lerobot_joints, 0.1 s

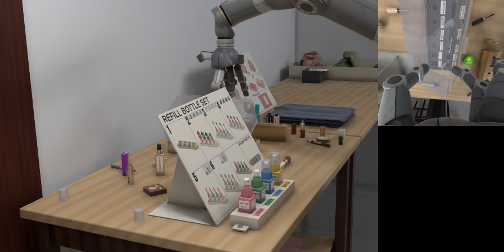R joints -31 59 -65 76 27 93 29, 712 -30 195, 1 5 -100, 0 -100 -5, 53, tips 0 -41 175, 30 118 162, 0 35 175, -30 117 163. Torso joints 748. Base. Camera -21 1629 543, 45 -86 -24, -89 -46 -3
{"j1.pos": -31.2, "j2.pos": 58.8, "j3.pos": -64.6, "j4.pos": 76.2, "j5.pos": 27.3, "j6.pos": 92.8, "j7.pos": 28.5, "grip.pos": 35, "thumb_x.pos": 0.0, "thumb_y.pos": -40.8, "thumb_z.pos": 174.8, "index_x.pos": 30.3, "index_y.pos": 117.6, "index_z.pos": 162.1, "middle_x.pos": 0.0, "middle_y.pos": 35.3, "middle_z.pos": 175.0, "ring_x.pos": -30.3, "ring_y.pos": 117.4, "ring_z.pos": 162.8, "t1.pos": 748.5, "forward.pos": 0.0, "left.pos": 0.0, "turn_left.pos": 0.0}

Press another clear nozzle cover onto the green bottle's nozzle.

{"j1.pos": -34.9, "j2.pos": 58.6, "j3.pos": -66.3, "j4.pos": 75.3, "j5.pos": 25.7, "j6.pos": 94.9, "j7.pos": 30.9, "grip.pos": 39, "thumb_x.pos": 0.0, "thumb_y.pos": -49.8, "thumb_z.pos": 175.8, "index_x.pos": 30.3, "index_y.pos": 124.5, "index_z.pos": 157.1, "middle_x.pos": 0.0, "middle_y.pos": 48.3, "middle_z.pos": 178.0, "ring_x.pos": -30.3, "ring_y.pos": 124.4, "ring_z.pos": 156.8, "t1.pos": 748.4, "forward.pos": 0.0, "left.pos": 0.0, "turn_left.pos": 0.0}
